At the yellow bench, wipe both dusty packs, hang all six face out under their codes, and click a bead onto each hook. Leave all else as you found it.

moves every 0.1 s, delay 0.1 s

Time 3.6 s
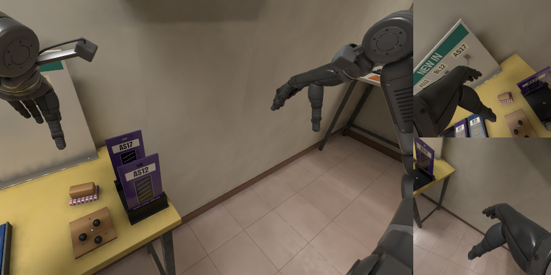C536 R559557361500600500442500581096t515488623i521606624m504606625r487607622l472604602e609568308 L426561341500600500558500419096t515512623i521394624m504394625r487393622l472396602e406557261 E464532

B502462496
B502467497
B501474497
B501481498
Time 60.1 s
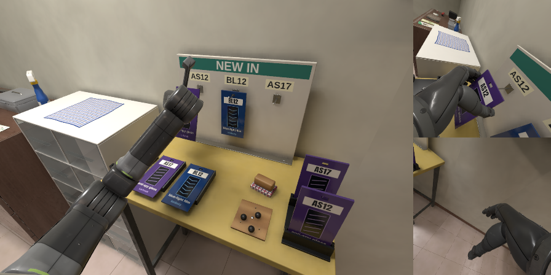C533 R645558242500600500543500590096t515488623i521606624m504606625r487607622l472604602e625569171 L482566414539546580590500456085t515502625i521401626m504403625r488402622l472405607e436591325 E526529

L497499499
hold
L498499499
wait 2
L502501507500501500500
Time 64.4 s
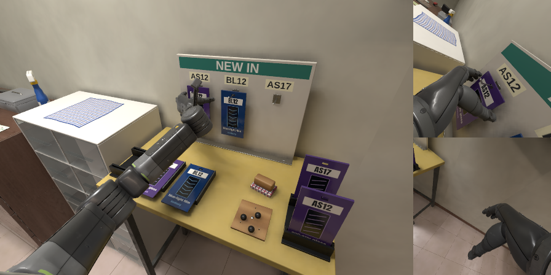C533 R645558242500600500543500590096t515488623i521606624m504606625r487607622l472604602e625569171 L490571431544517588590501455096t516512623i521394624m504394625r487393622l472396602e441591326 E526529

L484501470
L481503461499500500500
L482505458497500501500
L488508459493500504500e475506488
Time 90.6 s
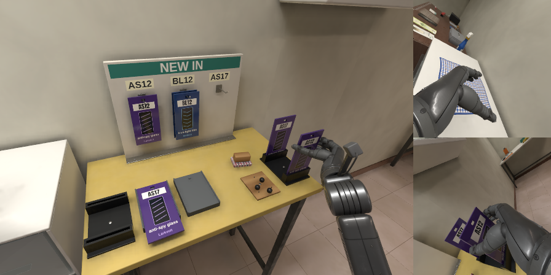C534 R583584379460516590591500540085t515497624i521597625m504597625r488597622l472593608e590626265 L372567323461518590592499540096t515512623i521395624m504394626r487393622l472395602e384597230 E476529

R476469500498499499500e503489530
R459480499497500498500e491495531
R447491499496500498500e479500531
R444494499496500499500e473500531
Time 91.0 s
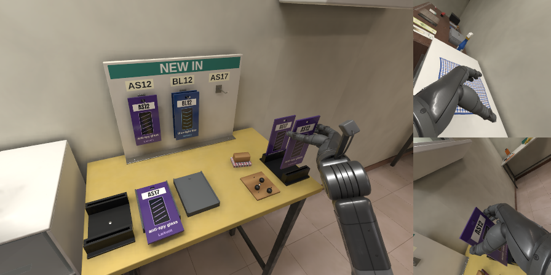C534 R573573379460519590591500541085t515497624i521597625m504597625r488597622l472593608e590623277 L372567323461518590592499540096t515512623i521395624m504394626r487393622l472395602e384597230 E476529

R445495499496499498500e470499531
R444495499496499498500e466498531
R445495499496500498500e463496530
R445494499496500498500e460494528
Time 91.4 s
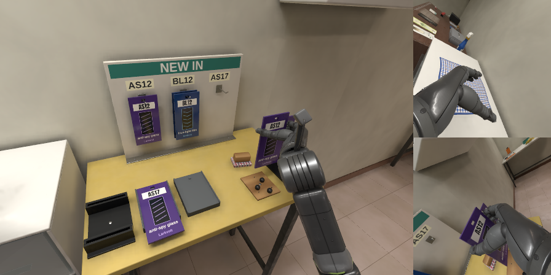C534 R550571379461525588591500541085t515497624i521597625m504597625r488597622l472593608e578622290 L372567323461518590592499540096t515512623i521395624m504394626r487393622l472395602e384597229 E476529

R445494498496499498500e457493525
R446495498496499498500e456492522
R445495499496499499500e455490520
R445495499496500499500i499488501r500497500e455488517
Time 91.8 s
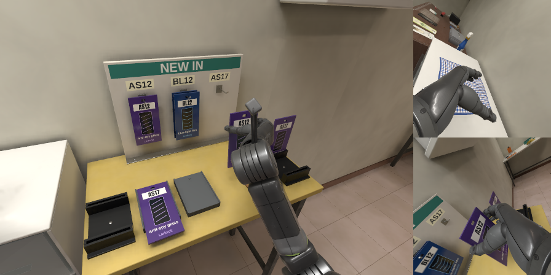C534 R528570378461531587591500541085t515497624i521597625m504597625r488597622l472593608e560620300 L372567323461518590592499540096t515512623i521395624m504394626r487393622l472395602e384597229 E476529

R445494499496500498500e455486514 L501498499
R446494498496499498500e456485510
R447495498496499498500e457484508
R446495499496499499500e457482506
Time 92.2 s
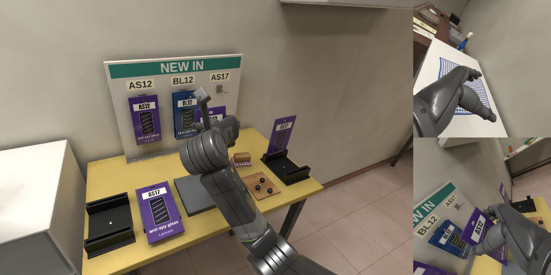C534 R505568378462537585591500541085t515497624i521596625m504597625r488598621l472593608e542614306 L372567323461518590592499540096t515512623i521395624m504394626r487393622l472395602e384597229 E476529

R446495499496500499500e458480504
R446494499496500498500e460477503
R446495499497499498500e468471509
R447495500496499499500e476464515
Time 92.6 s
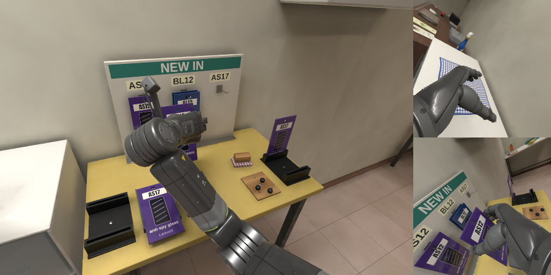C534 R482567378464543583591500541085t515497624i521596625m504597625r488598621l472593608e524606308 L372567323461518590592499540096t515512623i521395624m504394626r487393622l472395602e385597229 E476529

R458496507497500499500e483464516
R472497516e490470514
R487499517499499500500e497481510
R497499509e500491505
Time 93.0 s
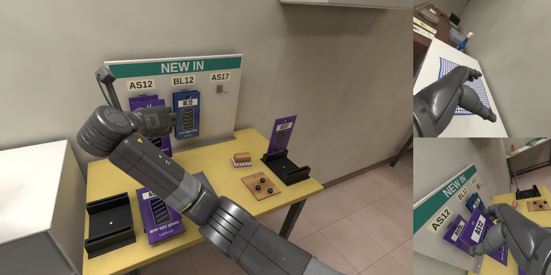C534 R463566381465547581592499540085t515497624i521596625m504597625r488597621l472593608e517592314 L373567323461518590592499540096t515512623i521395624m504394626r487393622l472395602e385597229 E476529

Re501498502
R502499499
hold
hold
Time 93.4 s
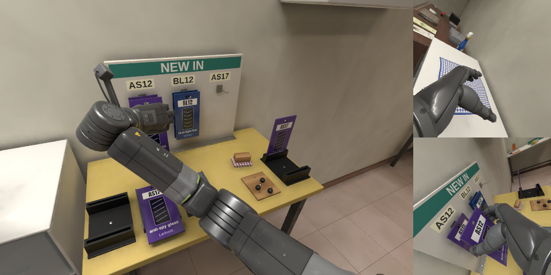C534 R462566383464547580591500541085t515497624i521596625m504597625r488597621l472593608e517590315 L373567323461518590592499540096t515512623i521395624m504394626r487393622l472395602e385597229 E476529

R502499500
R503498501
Rt501522501r499496501
hold
R502499499
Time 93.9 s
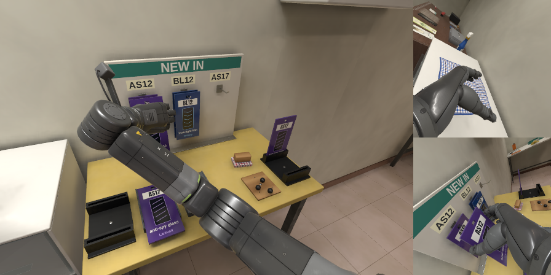C534 R462565383464547580591500541085t515497624i521596625m504597625r487597621l472593608e517590316 L373567323461518590592499540096t515512623i521395624m504394626r487393622l472395602e385597229 E476529

hold
R501500500t500522501r501497500
R499502506498500499500e500492504
R496504512496499497500e501485508
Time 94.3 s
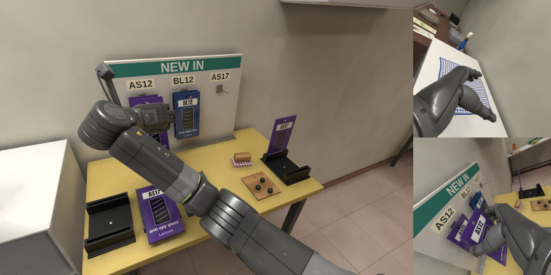C534 R462566384464547580591500541085t515497624i520596625m504597625r487597622l472593608e517590316 L373567323461518590592499540096t515512623i521395624m504394626r487393622l472395602e385597229 E476529

R497504513e501486508
R497505510498500499500e501491505
R498505508500500500500e501494503
R498504507502500501500e502496503
